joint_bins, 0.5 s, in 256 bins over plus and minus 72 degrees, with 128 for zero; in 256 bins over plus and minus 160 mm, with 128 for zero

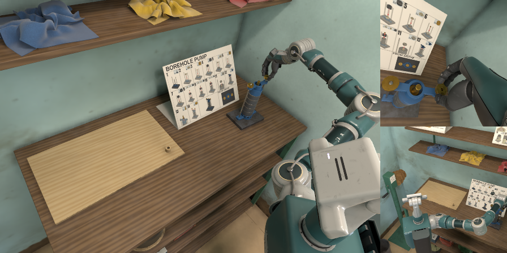R joints 64 138 -69 81 -80 59 -164, 91 -763 251, 2 1 -100, 42 -91 0, 21, tips 14 29 125, 23 63 125, 6 66 125, -10 43 56, -22 42 51. Torso joints 702. Base. Camera 340 260 886, 4 -69 -72, -98 -18 12

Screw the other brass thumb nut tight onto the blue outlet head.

127 128 126 131 125 125 131 16 129 128 128 128 128 128 128 128 128 128 128 128 128 128 128 128 128 128 128
